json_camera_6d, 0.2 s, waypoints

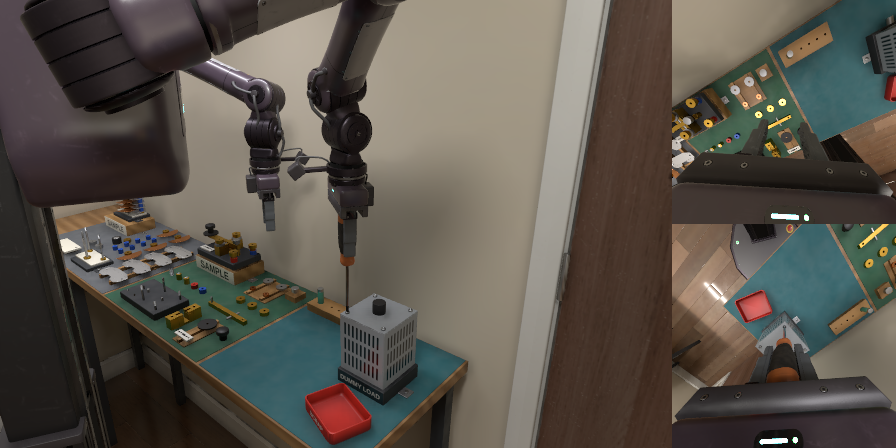R 20 39 884, 1 93 36, -21 -35 91, 29. L -156 -5 1141, 1 94 35, 24 34 -91, 44. Base. Camera 647, -1 -93 -36
{"right": {"position": [0.020, 0.039, 0.884], "rotation": [-0.977, 0.087, -0.194, -0.213, -0.351, 0.912], "gripper": 0.029}, "left": {"position": [-0.156, -0.005, 1.141], "rotation": [0.970, -0.097, 0.222, 0.242, 0.340, -0.909], "gripper": 0.044}, "base": [0.000, 0.000, 0.000]}

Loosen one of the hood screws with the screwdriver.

{"right": {"position": [0.020, 0.041, 0.885], "rotation": [-0.783, 0.229, -0.578, -0.622, -0.269, 0.736], "gripper": 0.000}, "left": {"position": [-0.156, -0.005, 1.141], "rotation": [0.970, -0.097, 0.222, 0.242, 0.340, -0.909], "gripper": 0.044}, "base": [0.000, 0.000, 0.000]}
